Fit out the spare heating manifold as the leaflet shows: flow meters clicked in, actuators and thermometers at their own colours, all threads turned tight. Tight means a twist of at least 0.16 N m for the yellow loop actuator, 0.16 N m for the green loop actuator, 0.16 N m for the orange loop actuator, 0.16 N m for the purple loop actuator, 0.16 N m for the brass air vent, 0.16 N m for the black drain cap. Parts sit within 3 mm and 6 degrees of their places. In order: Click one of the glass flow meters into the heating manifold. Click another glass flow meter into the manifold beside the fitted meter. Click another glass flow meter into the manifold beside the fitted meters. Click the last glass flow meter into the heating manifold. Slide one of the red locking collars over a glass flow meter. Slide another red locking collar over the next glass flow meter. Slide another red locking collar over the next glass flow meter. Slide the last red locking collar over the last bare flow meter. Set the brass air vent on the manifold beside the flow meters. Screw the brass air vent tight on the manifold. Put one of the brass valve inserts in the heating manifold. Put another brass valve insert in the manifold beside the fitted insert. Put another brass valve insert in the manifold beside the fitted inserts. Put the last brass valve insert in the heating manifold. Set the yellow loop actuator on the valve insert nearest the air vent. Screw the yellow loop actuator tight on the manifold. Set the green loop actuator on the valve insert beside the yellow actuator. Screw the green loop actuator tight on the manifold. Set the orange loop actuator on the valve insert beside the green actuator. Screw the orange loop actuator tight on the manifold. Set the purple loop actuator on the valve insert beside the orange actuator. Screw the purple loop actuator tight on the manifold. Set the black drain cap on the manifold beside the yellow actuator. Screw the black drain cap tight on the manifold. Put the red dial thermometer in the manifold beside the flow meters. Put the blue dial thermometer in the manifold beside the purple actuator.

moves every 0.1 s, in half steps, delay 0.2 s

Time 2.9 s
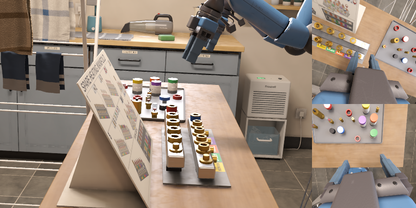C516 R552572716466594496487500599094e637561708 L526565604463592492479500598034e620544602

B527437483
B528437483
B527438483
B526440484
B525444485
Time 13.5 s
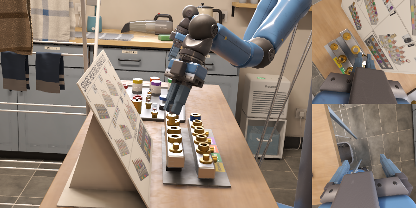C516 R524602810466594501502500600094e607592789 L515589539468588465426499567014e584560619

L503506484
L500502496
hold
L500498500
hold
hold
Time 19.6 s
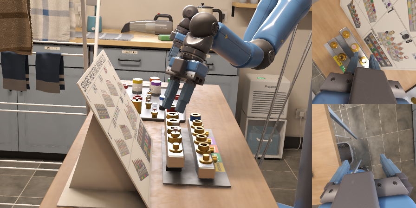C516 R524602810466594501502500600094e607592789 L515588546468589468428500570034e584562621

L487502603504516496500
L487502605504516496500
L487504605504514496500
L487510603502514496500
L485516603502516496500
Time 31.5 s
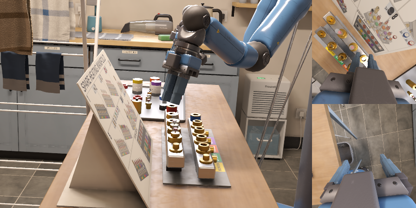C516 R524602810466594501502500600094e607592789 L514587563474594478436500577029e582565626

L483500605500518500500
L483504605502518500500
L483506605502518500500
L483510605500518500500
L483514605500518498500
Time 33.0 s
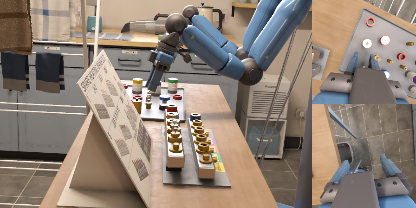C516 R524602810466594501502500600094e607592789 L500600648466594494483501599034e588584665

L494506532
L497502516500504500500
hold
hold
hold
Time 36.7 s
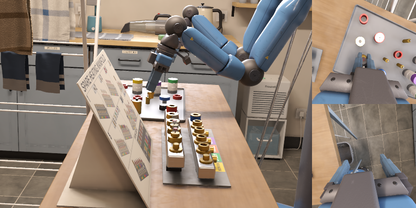C516 R524602810466594501502500600094e607592789 L501600650466594494483500598014e589585666

L516454409500482500500
L518468403500480498500
L519482399500480498500
L519494397498478500500
L519500397498478500500
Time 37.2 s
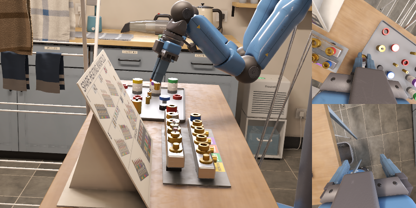C516 R524602810466594501502500600094e607592789 L505587625468594489465499594014e584580656

L519498399498480500500
L519498399500480500500
L521500399500478502500
L521500397498478502500
L519502399498478500500
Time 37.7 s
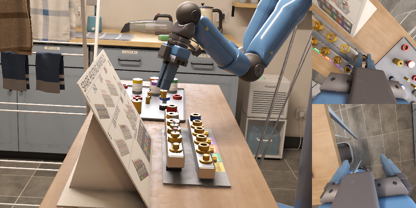C516 R524602810466594501502500600094e607592789 L510587596471594483447500585014e584576644

L518508403500480500500
L518516411500482500500
L515518429498484500500
L511518449498488500500
L506512470
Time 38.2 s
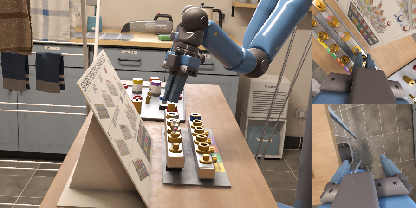C516 R524602810466594501502500600094e607592789 L516590570475594477432500574014e584570632

L503504488
L500500498500498500500
L500500500
hold
hold
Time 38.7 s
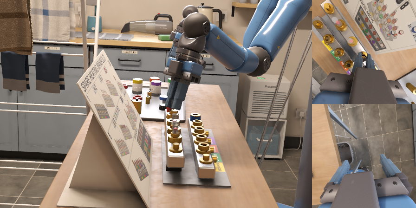C516 R524602810466594501502500600094e607592789 L517592564476594476429500570014e584568629

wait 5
L500502500
L502504500
L502506500
L500508500
L500510500
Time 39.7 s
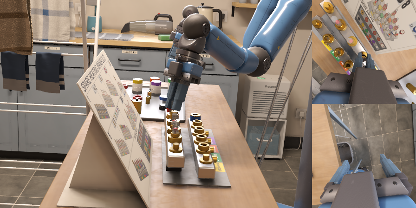C516 R524602810466594501502500600094e607592789 L517593564476594476429500570014e584569629

L500510500
hold
L500502500
hold
hold
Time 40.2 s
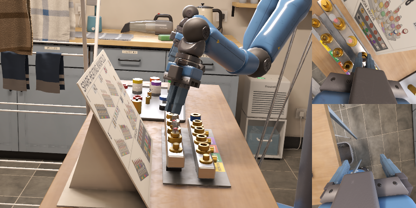C516 R524602810466594501502500600094e607592789 L517596564476594476429500570014e585569629

hold
L500506500
L500512500
L500516500
L500516500
L500522500
L500528500
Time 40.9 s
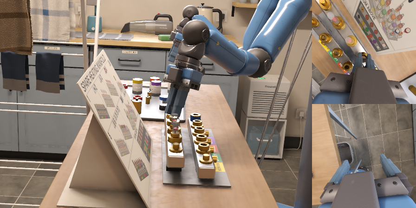C516 R524602810466594501502500600094e607591789 L517597564476594476429500570014e585570630

L500530500
L500526500
L500518500
L500510500
L500500500
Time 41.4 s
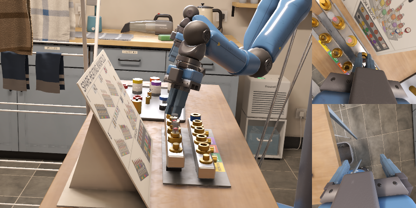C516 R524602810466594500502500600094e607591789 L517598564475594475429500570014e585570630

L500494500
L500492502
hold
hold
L500492500500500498512
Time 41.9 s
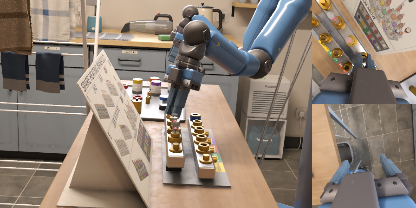C516 R523602810466594501502500600094e607592789 L517598564475594475429500570014e586571630

hold
hold
hold
hold
L502500502
hold
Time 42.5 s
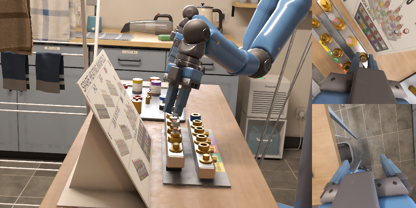C516 R524602810466594501502500600094e607591789 L516596564476594475429500570026e585570630

hold
hold
hold
L500490500
L500480502
L500464504500502500500
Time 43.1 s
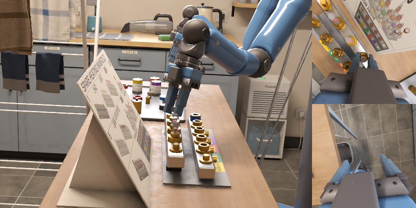C516 R524602810466594501502500600094e607592789 L517597564476594476429500570026e585570630

L497454512
L490462529500506500500
L485480549500510500508
L477494573500514500500
L470500592500518500500
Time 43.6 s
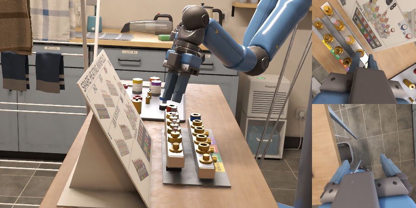C516 R524602810466594501502500600094e607592789 L515587569475594476432500573026e583568629

L465500600500520500500
L465500602502522500500
L467498604502522500500
L467500604500520500500
L467500604500520500500
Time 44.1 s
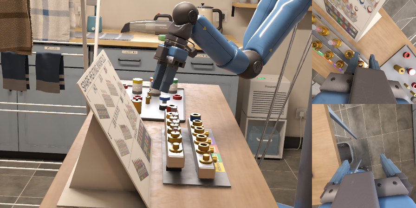C516 R524602810466594501502500600094e607592789 L506587595471594481446500584034e581573640

L467500604502522500500
L465500604502522500500
L465502604500520500500
L467502604500520500500
L467504604500522500500
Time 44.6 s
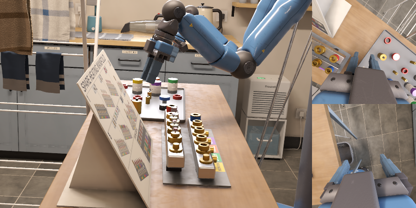C516 R524602810466594501502500600094e607592789 L497587623468594487463500593034e579576653

L467510604500522500500
L467514604502520500500
L467516604502520500500
L467518602500522500500
L467522602500522500500
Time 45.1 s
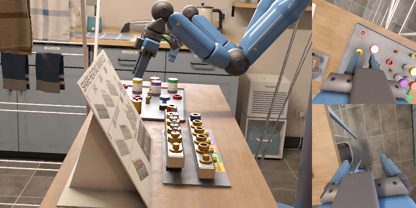C516 R524602810466594501502500600094e607592789 L488590652466594494482500598034e576576664

L467524602502520502500
L469526602502520502500
L469526602500520500500
L467522602500520500500
L467520602500522500500
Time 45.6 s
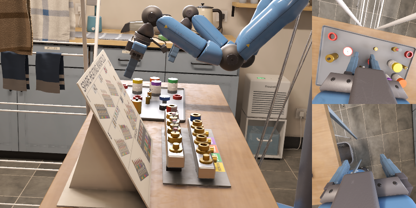C516 R524602810466594501502500600094e607592789 L479597681466594501502500600034e572574675

L469516600500522500500
L470512594502520502500
L475508578502516502500
L482504559500512500500
L490500533
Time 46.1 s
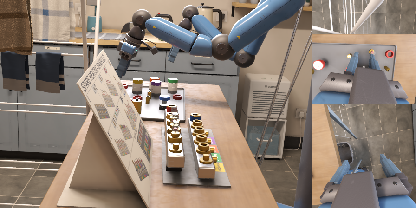C516 R524602810466594501502500600094e607592789 L470602708466594507521500598034e566566687

L495500514
L498500504502502502500
hold
L502500498500500500500
hold
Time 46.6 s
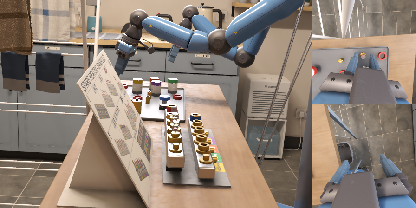C516 R524602810466594501502500600094e607592789 L468602715467594509526500597034e563562691

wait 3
L500502502
L500510504
L500524502
L500538500
L500542500
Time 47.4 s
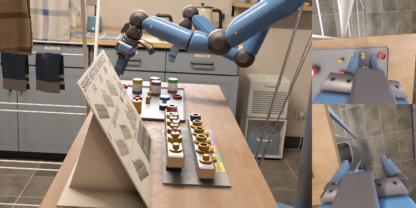C516 R524602810466594501502500600094e607592789 L468603715467594509526500597034e564563691

L500540500
L502528500
L502514500
hold
hold
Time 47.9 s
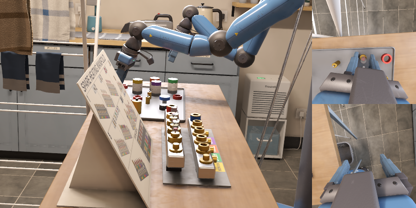C516 R524602810466594501502500600094e607592789 L468613715467594509526500597034e565564690

L500500500500500500466
hold
hold
hold
hold
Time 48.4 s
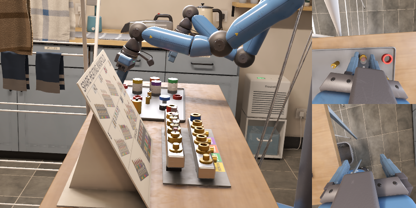C516 R524602810466594501502500600094e607592789 L468614715467594509526500597026e565564690

hold
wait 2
L502488494
L505476488500498500500
L512454471500494500500
L517434449500490500500
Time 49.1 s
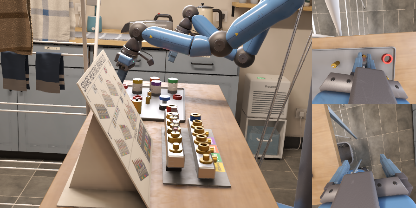C516 R524602810466594501502500600094e607592789 L468613715467594509526500597014e565564690

L523428431500486500500
L529432422500482498500
L532436416500482498500
L530440412500482500500
L532458406500480500500
